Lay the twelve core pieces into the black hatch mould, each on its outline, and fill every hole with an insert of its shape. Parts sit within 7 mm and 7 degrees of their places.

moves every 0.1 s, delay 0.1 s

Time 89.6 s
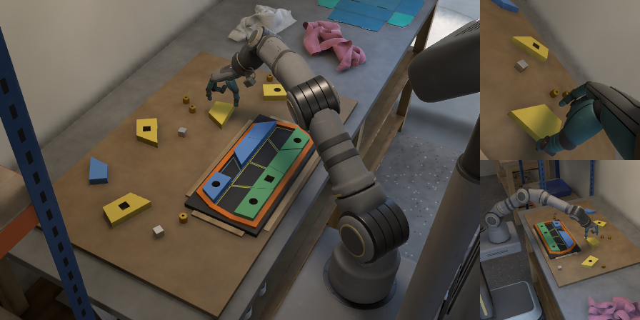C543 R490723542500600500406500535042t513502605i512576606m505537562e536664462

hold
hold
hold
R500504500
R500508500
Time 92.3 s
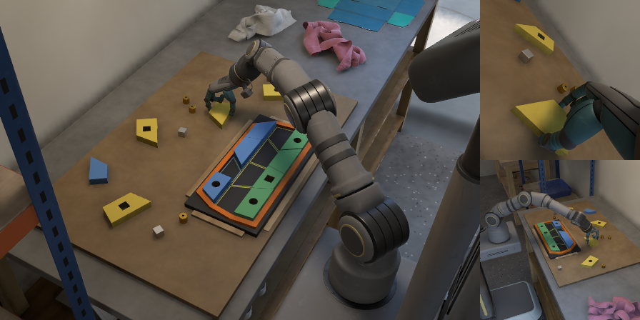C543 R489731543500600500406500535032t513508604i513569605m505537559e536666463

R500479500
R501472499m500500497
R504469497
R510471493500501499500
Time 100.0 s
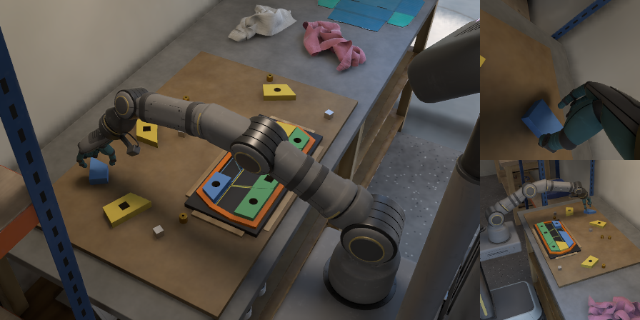C543 R418727484497598521401500486033t513508604i513571605m505536562e510671439

R499511503
R499507502
R500504501
hold
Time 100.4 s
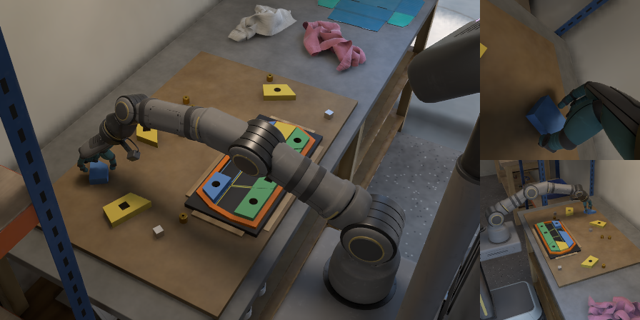C543 R417731485497598521401500486033t513508604i513571605m505536562e510673440

hold
Rt500503500i500497500
Rt500505500i500495500
Rt500505500i500495500
Rt500504500i500495500
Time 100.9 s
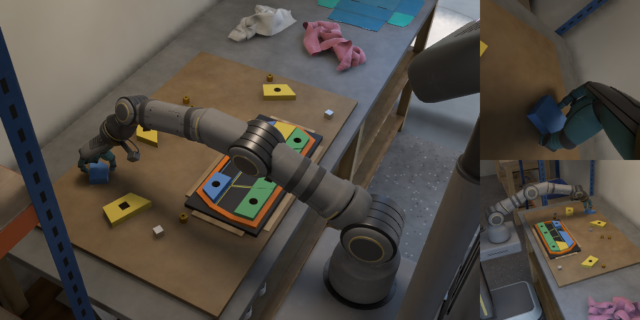C543 R417731485497598521401500486029t513511604i513568605m505536562e510673440

Rt500504500i500495500
Rt500504500i500495500
Rt500502500i500498500
Rt500506499i501494499m500500498
Rt500510498i501490498m500500497
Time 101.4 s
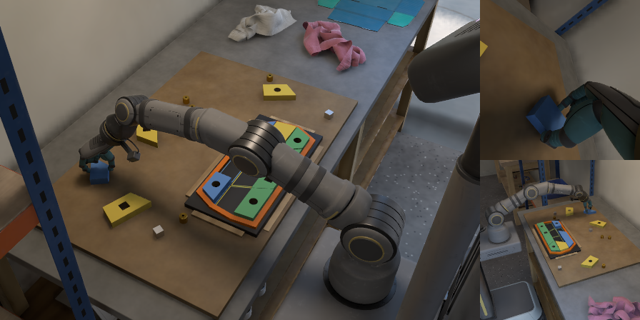C543 R417731485497598521401500486025t513513605i513564605m505536562e510673440

hold
R500498500t501511498i501490498m500500497
R501494500m500500497
R501488500t501511499
R501479501m500500497
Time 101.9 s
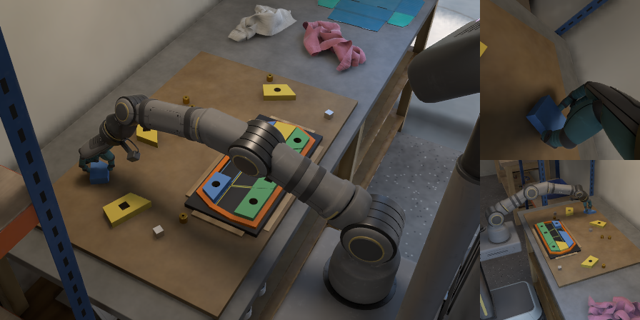C543 R417730485497598521401500486023t513514604i513563605m505536557e510673440

R501472501
R507469503500501500500
R515470506500503500500m500500498
R524477514500505500500
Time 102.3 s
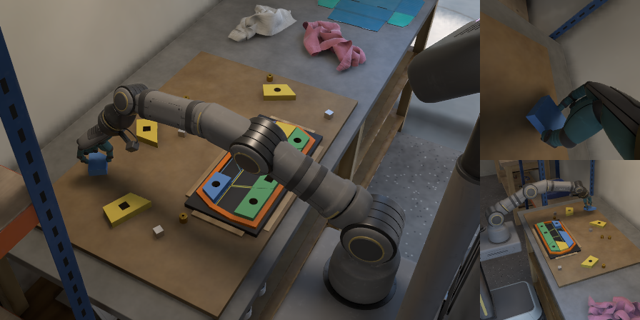C543 R419721485497598521401500486023t513514604i513563605m505536555e512669439

R530485523500507500500
R539493531500510500500m500501499
R547498535500512500500
R553499537500513500500
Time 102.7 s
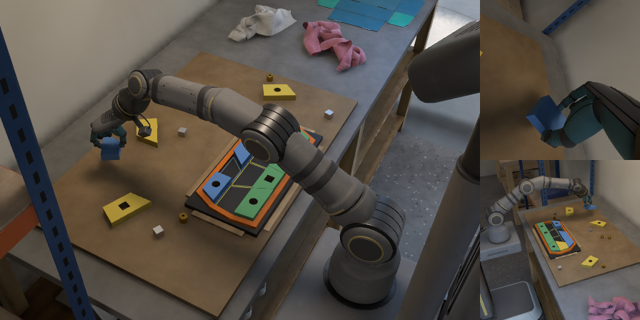C543 R429716493499598521400500495024t513514604i513563605m505537553e518659439

R555500538500512500500
R554499538500512499500e520483501
R554500538500513499500
R554500537500513499500
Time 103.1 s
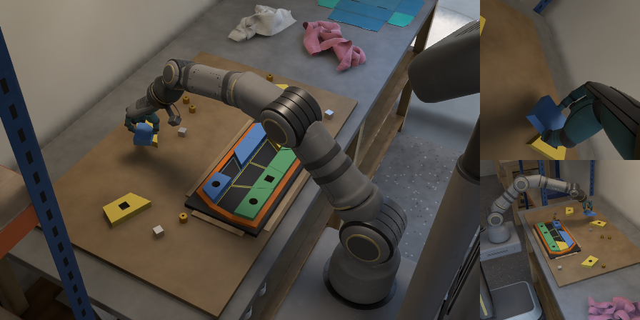C543 R448716506502598521401500510024t513514604i513563605m505537553e526653440

R554499537500513500500
R554499538500513500500
R554500537500513500500
R554501537500512500500
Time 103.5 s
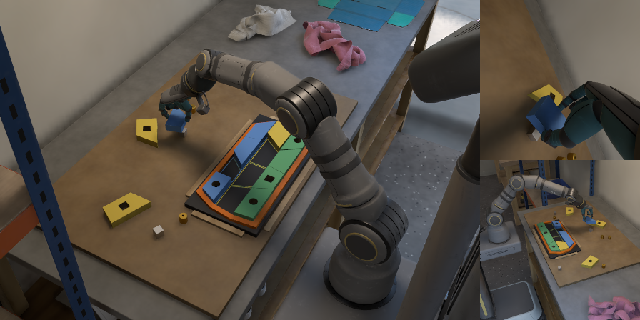C543 R467716519505598520403499526024t513514604i513563605m505537553e532649442

R553503537500512500500
R552505536500512499500
R549507534500512499500
R542508529500510499500
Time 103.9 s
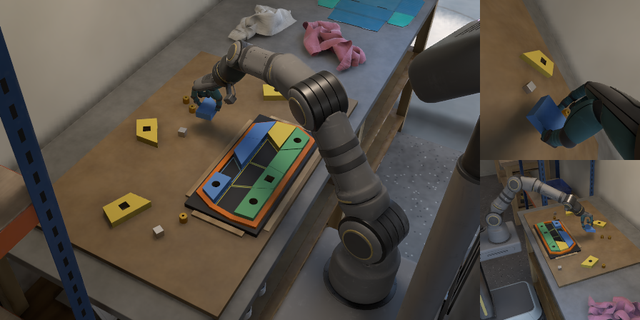C543 R486717532508598519408500540024t513514604i513563605m505537553e537649446

R534508524500508500500
R522507516500505500500
R513505510500504500500
R506503504
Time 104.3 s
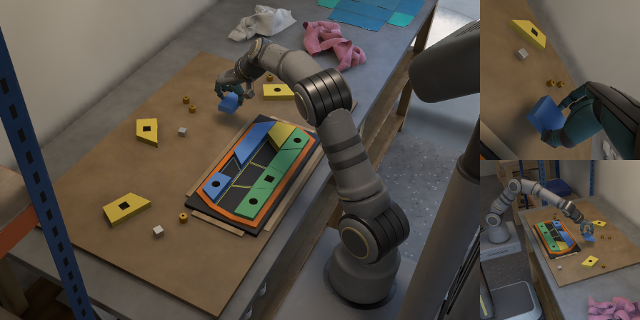C543 R497720540510598518412500548024t513514604i513563605m505537553e539650450

hold
hold
hold
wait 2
R499500500
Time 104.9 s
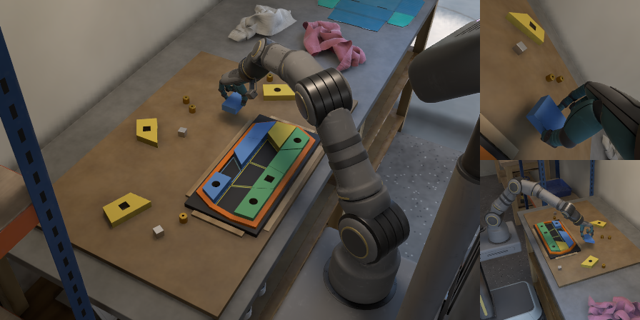C543 R498721540510598518413500549024t513514604i513563605m505537553e539650450

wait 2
B498503500
B494511500
B488524500
B481536500
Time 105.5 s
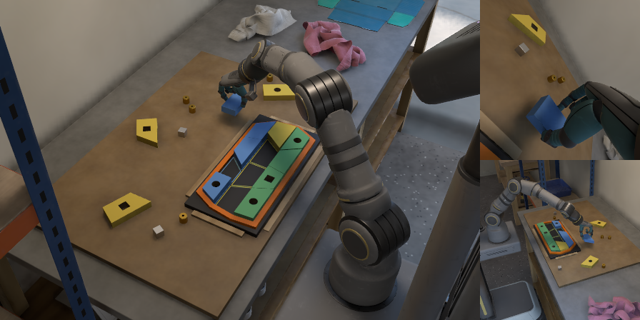C543 R498721536510598518413500549024t513514604i513563605m505537553e539651445

B475547500
B471554500
B470558500
B469558500
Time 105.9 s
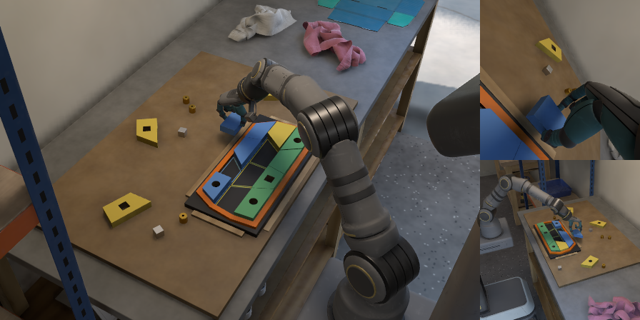C543 R497721512510598518413500549024t513514604i513563605m505537553e538651422

B471555500
R500500500 B474550500
B479541500
B484530500
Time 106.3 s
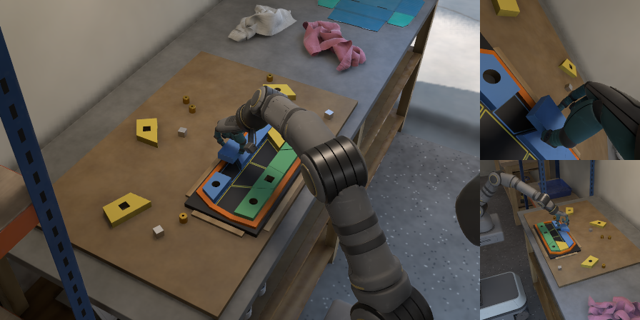C543 R497721489510598518413500549024t513514604i513563605m505537553e537651399

B491516500
hold
hold
hold
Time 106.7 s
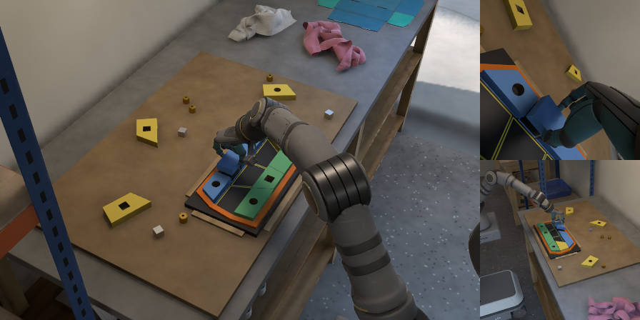C543 R497721485510598518413500549024t513514604i513563605m505537553e537651395

hold
hold
R500502501
R500505503499500500500
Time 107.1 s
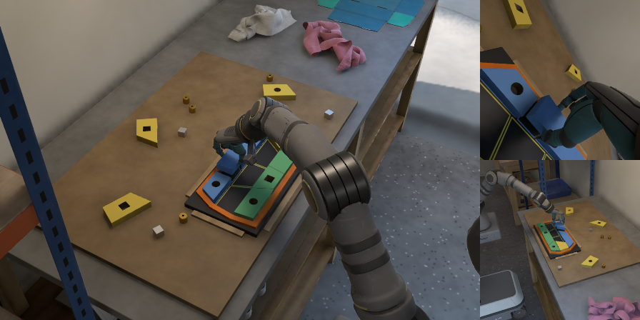C543 R497721485510598518413500549024t513514604i513563605m505537553e537651395

R500508503
R500510502
R500510500
R500510500
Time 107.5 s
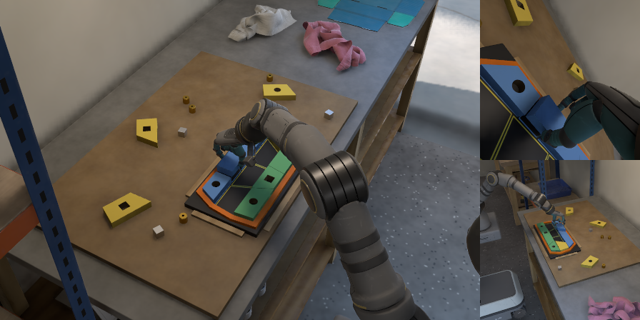C543 R497724485510598517413501549024t513514604i513563605m505537553e537652396

R500509500
R500508501
R500506501
R499504501
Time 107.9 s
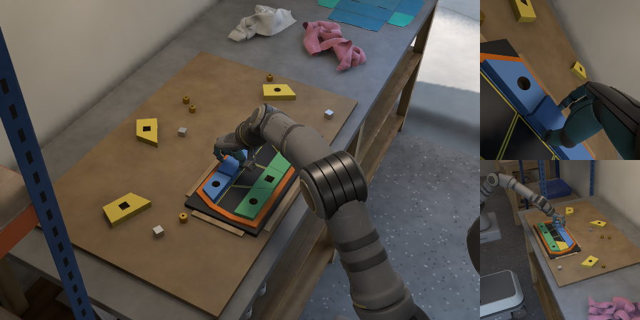C543 R497727486510598517413501549024t513514604i513563605m505537553e537653397

hold
hold
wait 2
Rt501506499i500495499
Rt500501500i500499500
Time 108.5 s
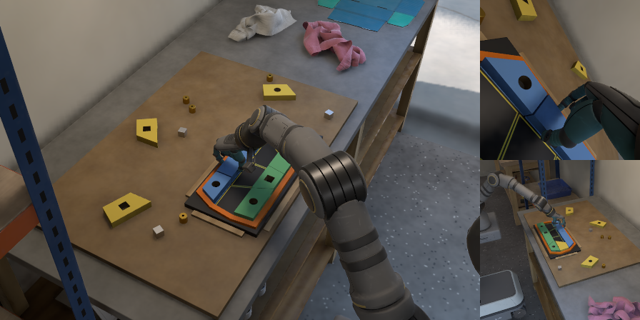C543 R496728486510598517413501549024t513514604i513563605m505537553e537653397

Rt500499500i500501500
Rt500498500i500501500
Rt500498500i500502500
Rt500497500i500503500
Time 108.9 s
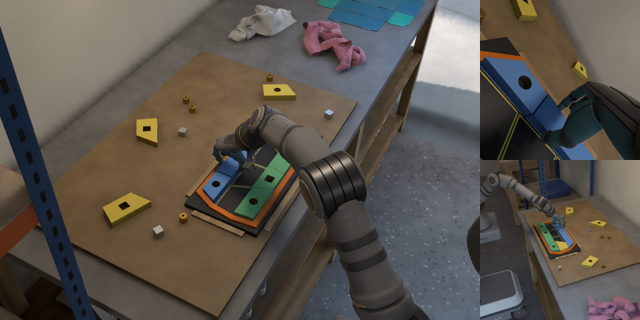C543 R496728486510598517413501549027t513512604i513565605m505537553e537653397

Rt500497500i500503500
Rm500499504
Rt500499500i500502500m500500505
Rm500500505
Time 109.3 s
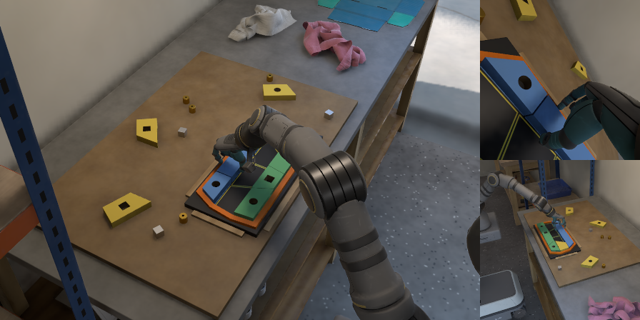C543 R496728486510598517413501549031t513509605i513568605m505537555e537653397

R500498500m500500505
R500494500m500500504
R498489499t500495500i500505500m500500503
R493484497499501500500t500493500i500507500m500500502
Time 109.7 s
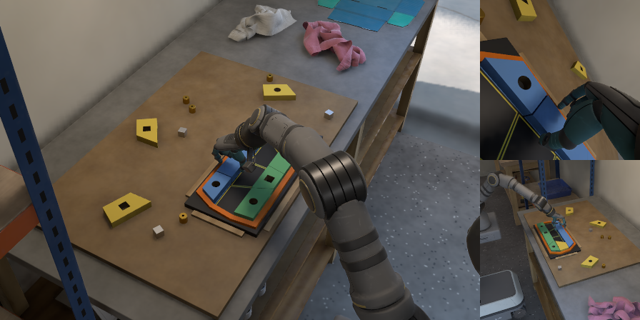C543 R496727486510598517413501549032t513509605i513569605m505537561e537653397

R484481492499503501500
R474480487498505501500
R464483482497506502500
R456488478496508502500
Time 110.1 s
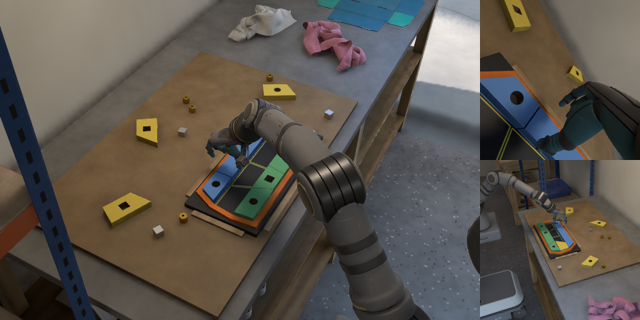C543 R490720483510598515415501552041t513502605i512576605m505537562e534651393

R451493476496509503500
R449497474496510503500
R449499474496509503500
R449500474496509503500
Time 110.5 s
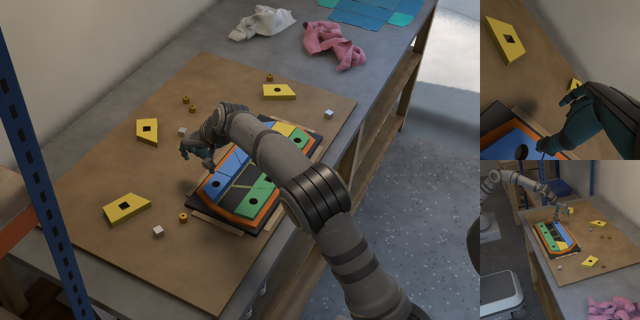C543 R474718474508599509421501561042t513502605i512576605m505537562e526653388

R449501474496509504500
R448502474497510504500
R450504475497510504500
R451506475497509504500
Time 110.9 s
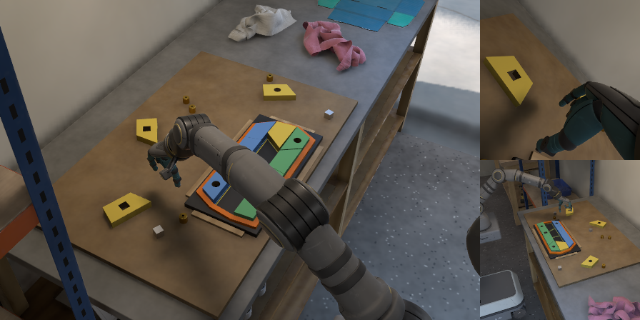C543 R456719465505600504428501570042t513502605i512576605m505537562e517658383

R457508478497508504500
R464509482498507503500
R474508487498505502500
R483506492
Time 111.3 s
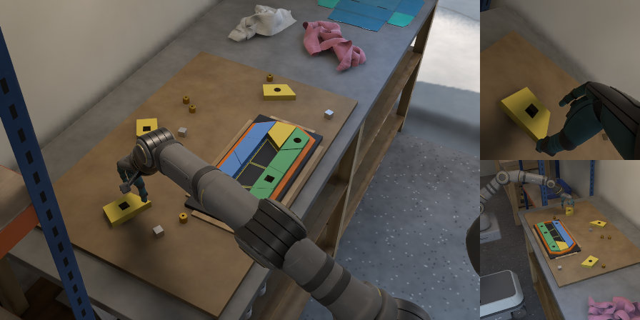C543 R441721457501600501435500576042t513502605i512576605m505537562e511665381

R491504496499501501500
R497502498500501501500
hold
hold
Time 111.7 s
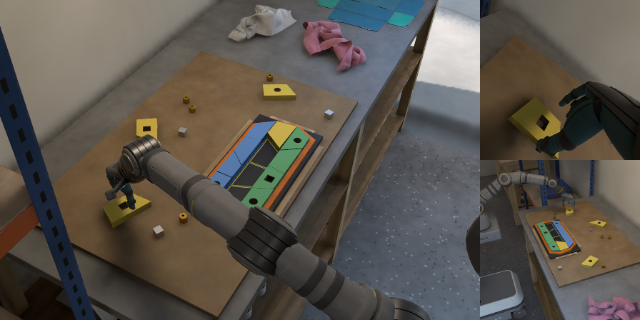C543 R437723455500600500437500578042t513502605i512576605m505537562e510667380

R500499501
hold
hold
hold
hold
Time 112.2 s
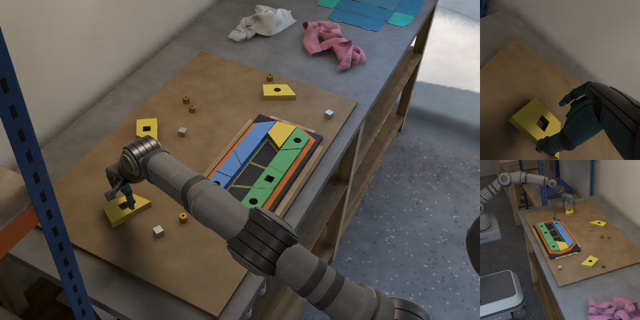C543 R437723456500600500437500578042t513502605i512576605m505537562e510667381

hold
R501500501
hold
hold
R501499500
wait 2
R500504501
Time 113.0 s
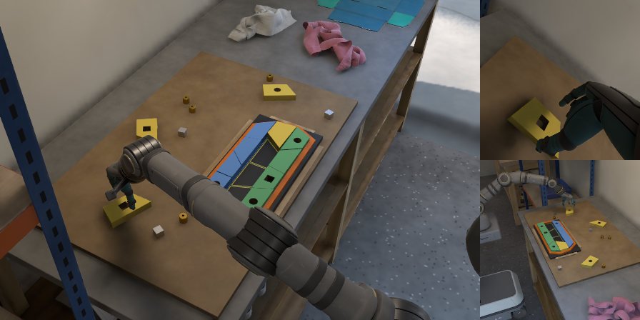C543 R438723456500600500437500578042t513502605i512576605m505537562e510667380

R500508501
R500513501
R500515501
R499516501e495508499
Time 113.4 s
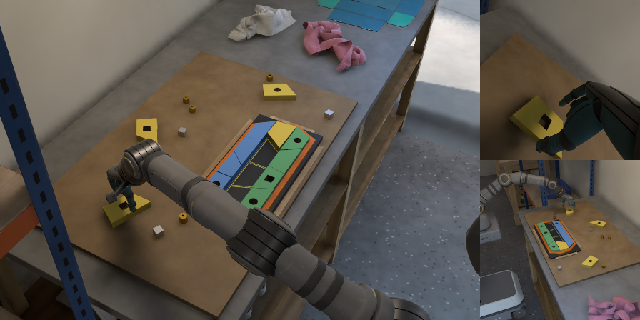C543 R438726456500600500437500578042t513502605i512576605m505537562e509668381

R499515501
R499511501
R500507501
hold
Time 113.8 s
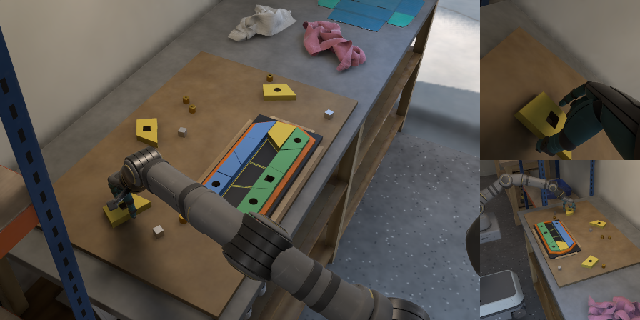C543 R437731456500600500437500578042t513502605i512576605m505537562e508670381

hold
R500500500
Rt500505500i500494500
hold
Rt500505500i500494500
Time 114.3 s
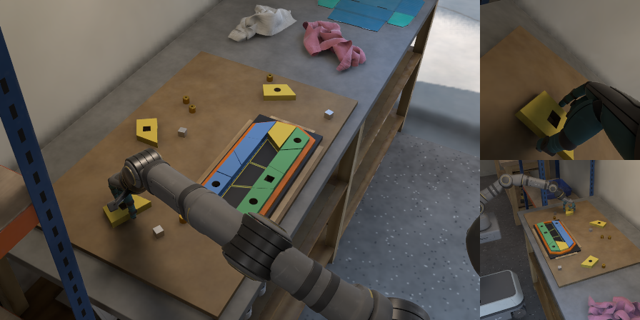C543 R437731456500600500437500578037t513505605i512572605m505537562e508670381

Rt500504500i500494500
Ri500494500
Rt500501500i500497500
Rt501506500i501494500m500500498
Rt501511500i501491500m500500497
R501497501i501491499
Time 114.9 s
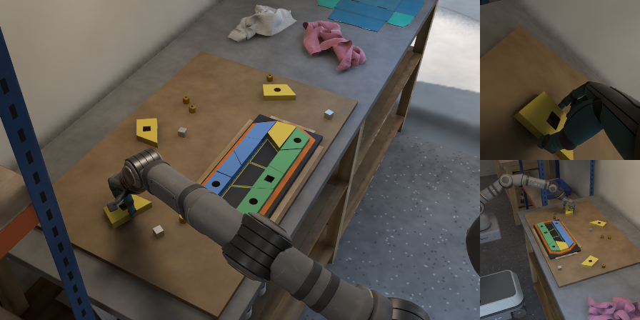C543 R437731456500600500437500578033t513507605i513568605m505537561e508670381

R501492501t500511499i501489499m500500497
R501483500
R500475500m500500497
R503470500500499500500
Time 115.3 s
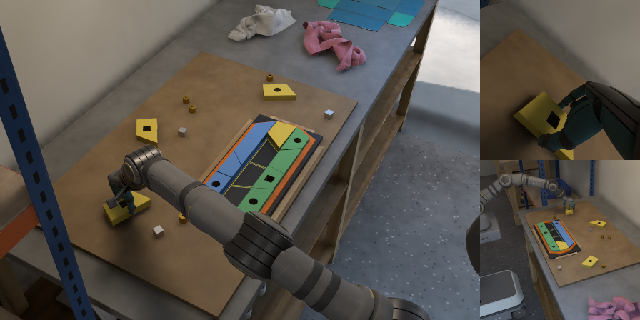C543 R437727456500600500437500578032t513507604i513568605m505537557e509669381

R509469501500498500500
R520473503501496500500m500500498
R532481505501494501500
R544490507501492501500
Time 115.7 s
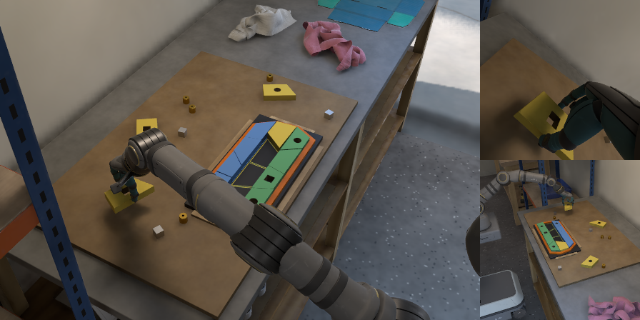C543 R443717457500600501434499575032t513507604i513568605m505537555e513662380

R555496508501491501500m500500498
R561499508501490501500
R563499507501489502500
R564500508501489502500
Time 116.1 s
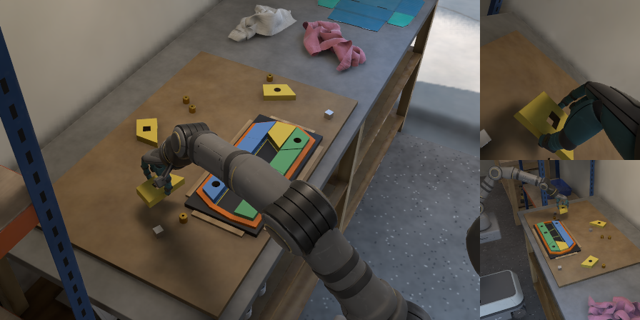C543 R462716459497600502426497567032t513507604i513568605m505537553e527649380

R564501508502489502500
R563504509502489501500
R560506508501489501500
R554507508501490501500
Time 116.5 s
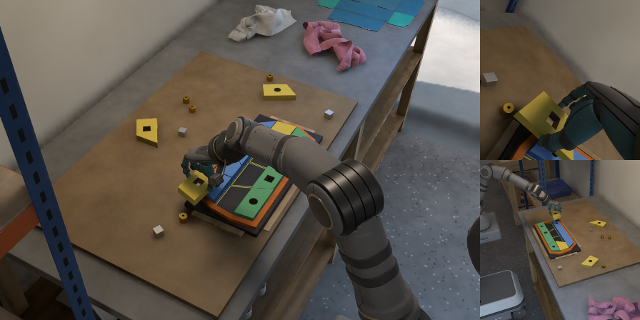C543 R484717462495600504418493557032t513507604i513568605m505537553e541642383

R545508506501491502500e516497505
R533507504
R521506503500496500500
R512504502
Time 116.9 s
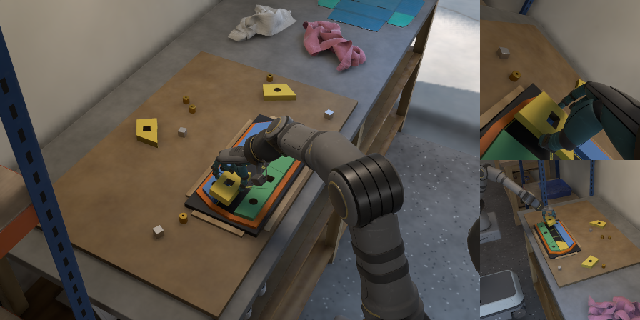C543 R497720464492600505414491550032t513507604i513568605m505537553e546641384

hold
hold
hold
hold
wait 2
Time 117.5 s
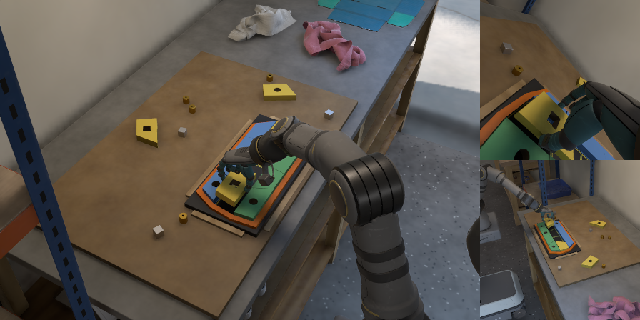C543 R499721464493600504413492549032t513507604i513568605m505537553e546642384

R499500500
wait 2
R499502500500500501500
R499505500
R499507500500500501500
R500507500
R502505499
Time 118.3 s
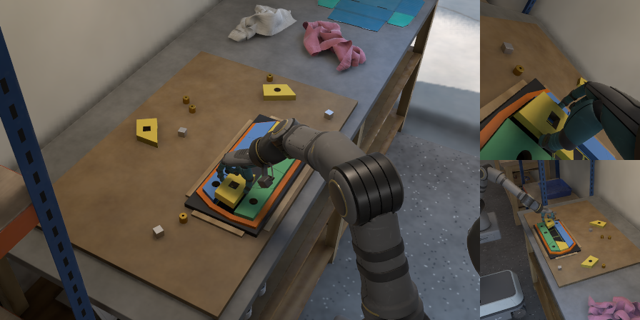C543 R498722464492600504413491549032t513507604i513568605m505537553e545642385

R503503499499500499500
R501502499498500497500
R499502500497500495500t501511500m500501499
R497503501497500494500
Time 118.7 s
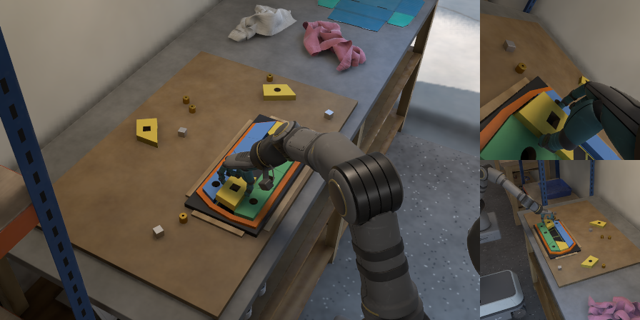C543 R499724463494600503413493549032t513507604i513568605m505537553e545642386

R496504501498500495500t501508500i500492499
R497504500t500503500i500497500m500500501
R498503500499500499500t500499500i500501500m500499501
R499502499t500499500
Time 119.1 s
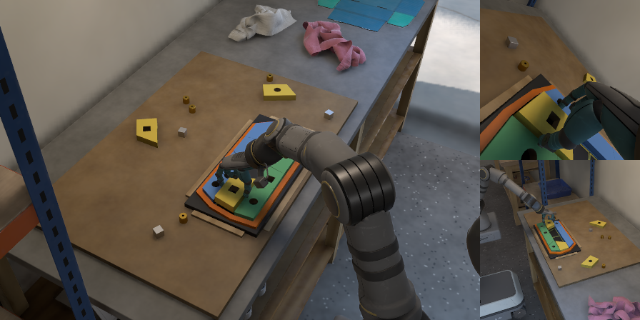C543 R498725464499600501413499549034t513507605i512569605m505538553e543643386

Rt500498500i501502500
Rt500498500i500502500
Rt500496500i500504500
Rt500498500i500504500m500500502
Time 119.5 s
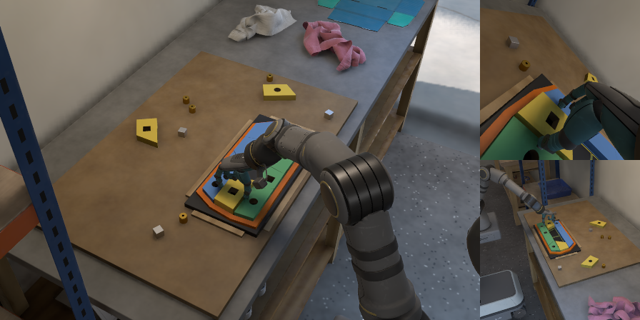C543 R498725463499600500413499549037t513505605i513571605m505537553e543643386

R499500500i500504500m500500505
R494497498501499500500t500499500i500503500m500499506
R488494495501497499500m500500505
R476490490502494499500m500500504
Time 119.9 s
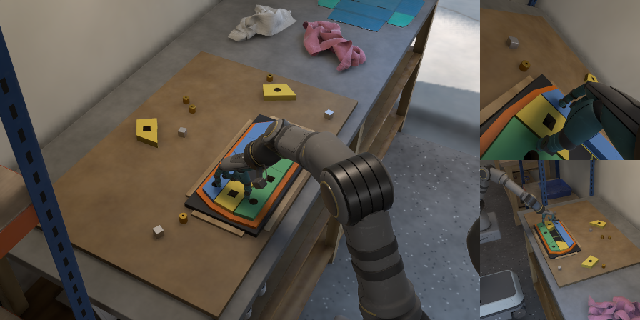C543 R497725463499600500413499549041t513502605i513576605m505536559e543643386

R466487485502492498500
R454485479503489499500m500500502
R447485476504487498500
R442489474504486499500
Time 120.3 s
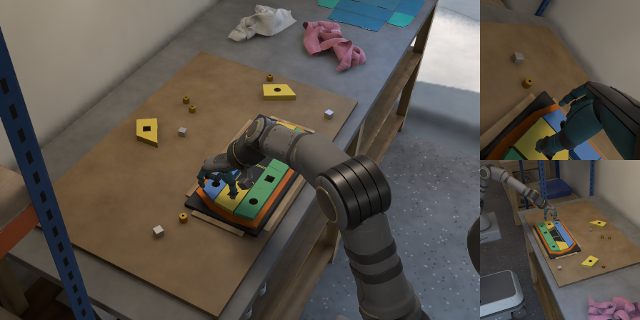C543 R485721458501600503408499539042t513502605i513576605m505536562e540643383

R441493473504486498500
R441497473504486499500
R442499473505486499500
R442500474505486499500
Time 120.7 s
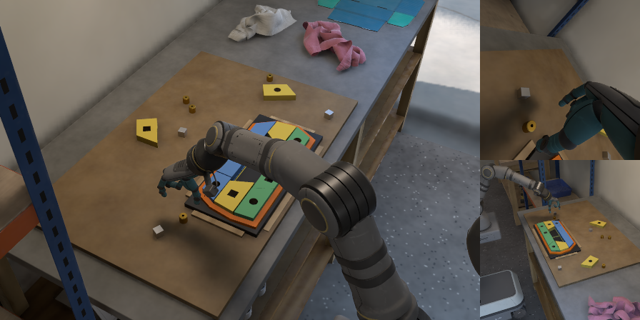C543 R464718448502600509403500523042t513502605i513576605m505536562e533646382

R442500473505486499500
R442501473504486500500
R443503474504486500500
R444506475504487501500
